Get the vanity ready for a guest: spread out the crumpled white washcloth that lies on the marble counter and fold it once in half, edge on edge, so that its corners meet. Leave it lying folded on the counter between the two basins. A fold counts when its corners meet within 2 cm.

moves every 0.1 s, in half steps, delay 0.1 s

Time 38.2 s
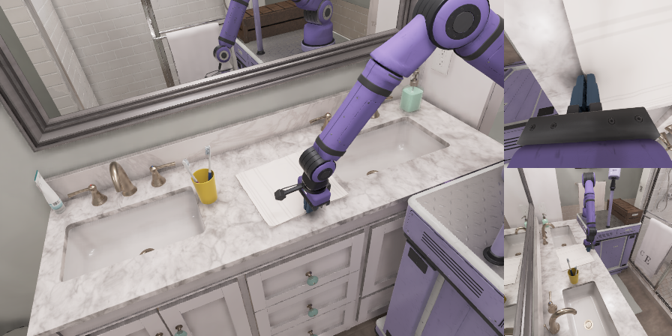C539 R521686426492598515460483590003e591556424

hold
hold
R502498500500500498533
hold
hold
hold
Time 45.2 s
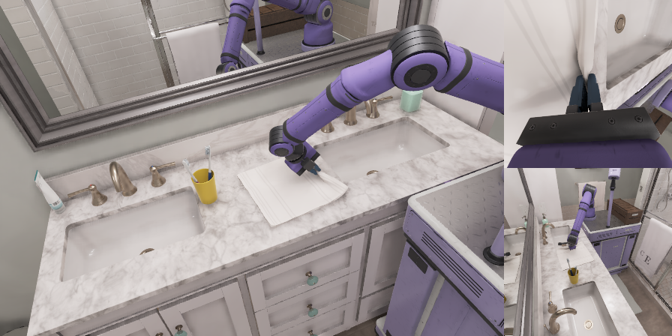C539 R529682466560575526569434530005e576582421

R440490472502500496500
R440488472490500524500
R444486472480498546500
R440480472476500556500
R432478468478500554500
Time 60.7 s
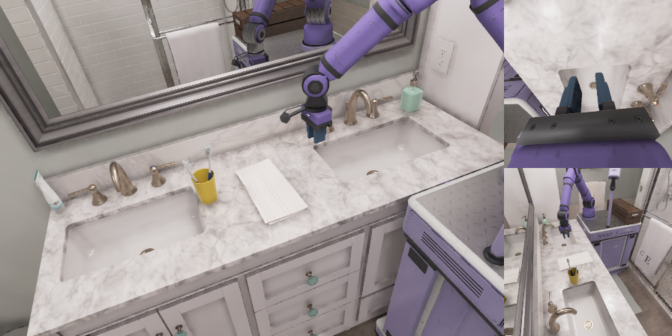C539 R533656474500600500459500591026e612541456

hold
hold
hold
hold
hold
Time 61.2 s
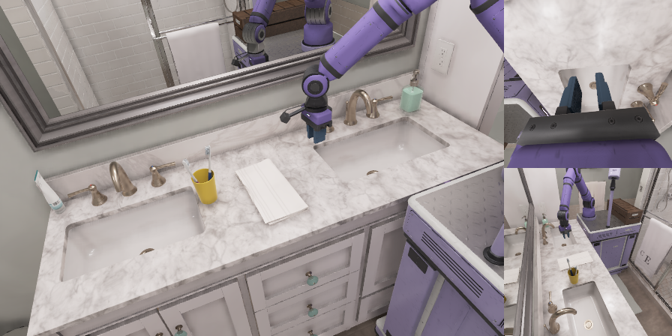C539 R533656474500600500459500591026e612541456

hold
hold
hold
hold
hold
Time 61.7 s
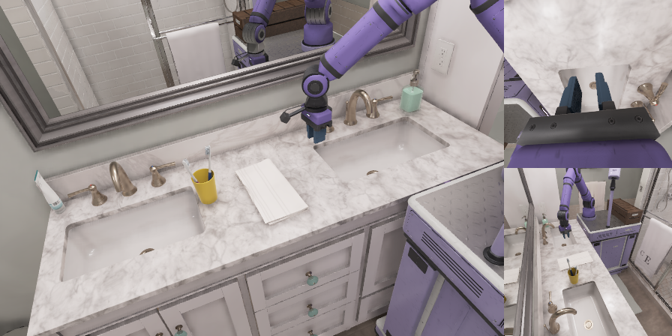C539 R533656474500600500459500591026e612541456

done
